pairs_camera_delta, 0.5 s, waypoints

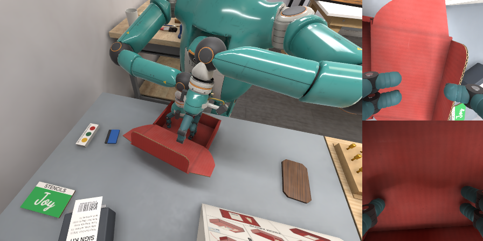R -5 42 723, -7 73 68, 88 37 -30, 93, tips 0 -55 145, 12 54 146, -12 54 147. L 13 42 498, -23 82 52, -34 43 -84, 45, tips 0 32 129, 12 -30 131, -12 -30 131. Base. Camera 607, 2 -63 -78

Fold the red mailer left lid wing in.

R: position x=-1 y=+9 z=+12 rotation rx=+0.1 ry=+0.1 rz=+0.3 grip=-1 thumb thumb_x=+0 thumb_y=+4 thumb_z=+1 index index_x=+0 index_y=+4 index_z=+1 middle middle_x=+0 middle_y=+0 middle_z=+0 | L: position x=+25 y=+9 z=-6 rotation rx=-7.8 ry=+29.5 rz=+17.2 grip=+1 thumb thumb_x=+0 thumb_y=+0 thumb_z=+0 index index_x=+0 index_y=+0 index_z=+0 middle middle_x=+0 middle_y=+0 middle_z=+0 | base forward=+0 left=+0 turn_left=+0.0
